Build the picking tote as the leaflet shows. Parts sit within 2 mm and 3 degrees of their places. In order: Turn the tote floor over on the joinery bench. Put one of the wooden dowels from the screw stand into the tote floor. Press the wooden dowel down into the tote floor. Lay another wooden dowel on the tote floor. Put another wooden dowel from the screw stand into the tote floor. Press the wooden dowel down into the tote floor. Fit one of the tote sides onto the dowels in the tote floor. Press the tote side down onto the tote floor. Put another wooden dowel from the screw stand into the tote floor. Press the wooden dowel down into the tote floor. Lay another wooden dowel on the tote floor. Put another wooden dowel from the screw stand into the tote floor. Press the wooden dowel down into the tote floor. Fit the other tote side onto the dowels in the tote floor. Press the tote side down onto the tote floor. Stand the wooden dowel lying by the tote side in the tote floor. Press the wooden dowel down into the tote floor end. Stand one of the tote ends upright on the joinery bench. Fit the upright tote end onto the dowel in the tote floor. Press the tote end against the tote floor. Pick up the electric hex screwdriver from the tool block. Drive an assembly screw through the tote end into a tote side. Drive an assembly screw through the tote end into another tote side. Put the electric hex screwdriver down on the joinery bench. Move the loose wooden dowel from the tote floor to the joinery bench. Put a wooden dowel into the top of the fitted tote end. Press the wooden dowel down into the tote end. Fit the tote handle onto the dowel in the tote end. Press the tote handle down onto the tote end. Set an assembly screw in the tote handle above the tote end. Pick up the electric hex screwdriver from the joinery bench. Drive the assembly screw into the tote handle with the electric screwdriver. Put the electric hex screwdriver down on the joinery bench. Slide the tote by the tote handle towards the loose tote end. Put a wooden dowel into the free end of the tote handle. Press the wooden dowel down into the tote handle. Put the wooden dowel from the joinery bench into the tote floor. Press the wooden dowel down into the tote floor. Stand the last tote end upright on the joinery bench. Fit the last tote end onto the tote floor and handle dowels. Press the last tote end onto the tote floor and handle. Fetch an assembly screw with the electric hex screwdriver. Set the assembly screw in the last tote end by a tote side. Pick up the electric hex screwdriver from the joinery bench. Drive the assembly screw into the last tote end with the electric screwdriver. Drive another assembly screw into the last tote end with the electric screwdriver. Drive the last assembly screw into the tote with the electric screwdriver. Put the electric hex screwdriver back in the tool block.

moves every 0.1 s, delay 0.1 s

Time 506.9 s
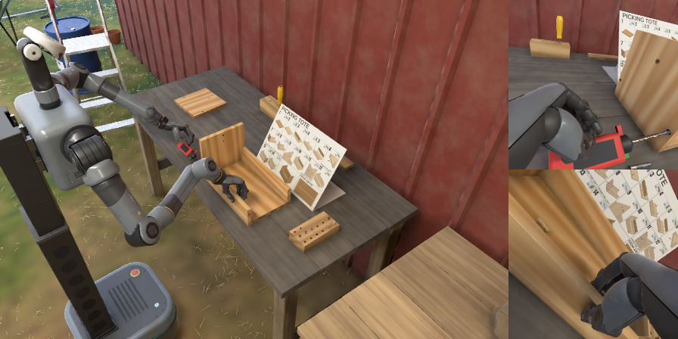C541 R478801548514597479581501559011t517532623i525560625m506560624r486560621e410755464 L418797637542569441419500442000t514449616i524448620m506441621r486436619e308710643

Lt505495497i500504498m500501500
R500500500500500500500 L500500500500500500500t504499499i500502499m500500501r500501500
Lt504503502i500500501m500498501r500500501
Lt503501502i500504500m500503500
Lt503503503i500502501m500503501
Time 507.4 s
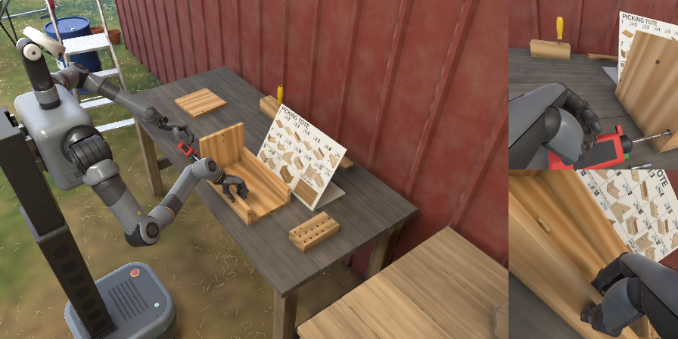C541 R478801548514597479580501560011t517532623i525560625m506560624r486560621e410755464 L418797637543569441419501442000t515453617i524446621m506441622r486434620e308710643

Li500502500
L500501499t503506503i500499501m500501500
L501501498t502509503i500497501m500499500
R499500500 L501501497t502508503
L502500496
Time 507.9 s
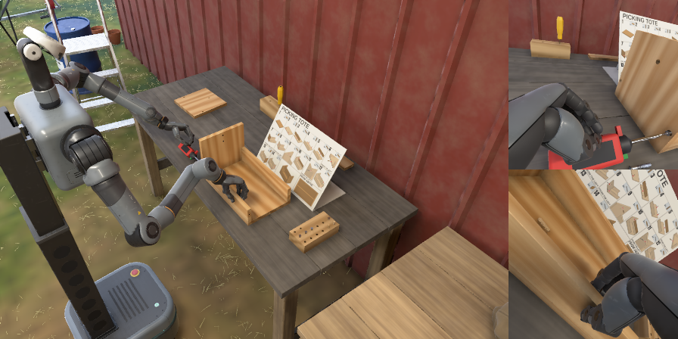C541 R478801548514597479580501560011t517532623i525560625m506560624r486560621e410754464 L418797637543569441419501442001t517460621i524445623m506441624r486435621e309709643

L502500496m500501500r500501500
Lt500499500i500501500r500501500
Rt510549468m500483491 L500500499r500501500
hold
L500500499
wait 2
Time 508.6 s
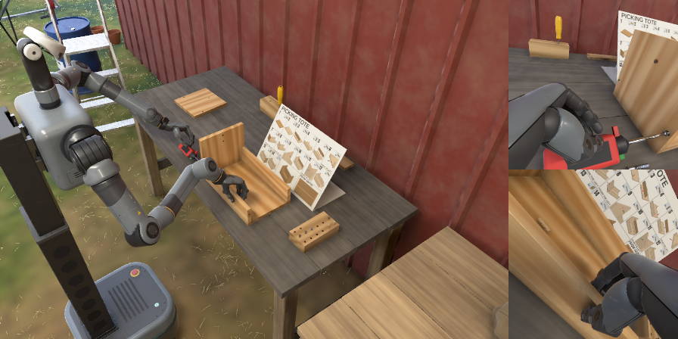C541 R478801548514597479580501560011t517532623i525560625m506560624r486560621e410754464 L419797635543569441419501442002t517461622i524445623m506441624r486434621e310708643

Lm500502500
hold
hold
Lt500498500i500501500
Lt500497500i500502500m500501500r500501500
Lt500501502i500501502m500504501r500504500
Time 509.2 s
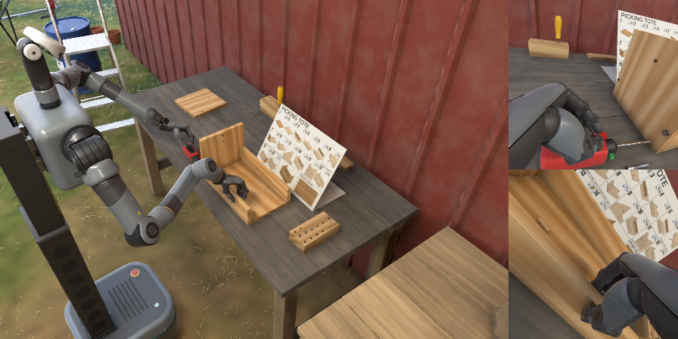C541 R478801548514597480580501560011t517532623i525560625m506560624r486560621e410755464 L419797635542569441419500442001t517461622i524445623m506443624r486435621e311708643

Lt500501501i500501501r500504500
Lt500499501i500503500m500505500r500505500
Lt500497501r500505500
Li500502500r500505500
Lt502484493i499511496m500505497r501507500
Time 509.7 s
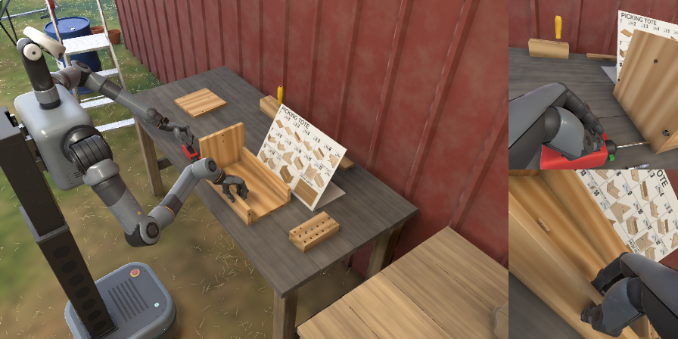C541 R478801548514597479580501560011t517532623i525560625m506560624r486560621e410755464 L419797635543569441419500442000t517460624i524447625m506448625r486441621e311708643

R500500500500500500500 Lt504470485i498518492m500509495
Li499518492
hold
L501500499t503482491i499513494m500505498
L502500498t502490495i499508497m500502499
